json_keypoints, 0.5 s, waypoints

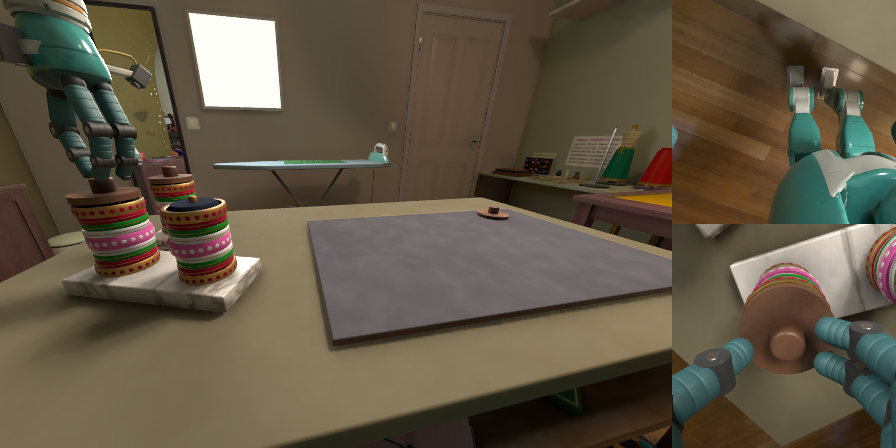R 594 34 164, -1 2 -100, -83 -56 -1, 36, tips 0 -27 145, 12 26 147, -12 26 146. L 328 179 304, 0 0 -100, 0 -100 0, 126, tips 0 75 145, 12 -74 147, -12 -74 147. Base. Head -34 20. Camera 181 -52 194, 78 -53 -34, -56 -83 0
{"right": {"points": [594.5, 31.4, 284.5, 616.7, 49.8, 164.7, 570.5, 18.3, 164.3], "thumb": [0.0, -27.0, 145.0], "index": [11.5, 26.2, 146.6], "middle": [-11.5, 25.9, 146.5]}, "left": {"points": [327.9, 178.9, 423.9, 327.6, 106.1, 303.7, 327.7, 252.2, 304.1], "thumb": [0.0, 75.1, 145.4], "index": [11.5, -74.0, 146.6], "middle": [-11.5, -74.0, 146.6]}, "base": [0.0, 0.0, 0.000], "head": [-0.595, 0.350]}

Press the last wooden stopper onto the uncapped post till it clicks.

{"right": {"points": [575.1, -45.3, 328.0, 597.3, -26.9, 208.2, 551.0, -58.3, 207.9], "thumb": [0.0, -27.1, 145.0], "index": [11.5, 26.7, 146.5], "middle": [-11.5, 26.0, 146.4]}, "left": {"points": [327.8, 178.9, 423.9, 327.6, 106.1, 303.7, 327.6, 252.2, 304.1]}, "base": [0.0, 0.1, 0.000], "head": [-0.592, 0.349]}
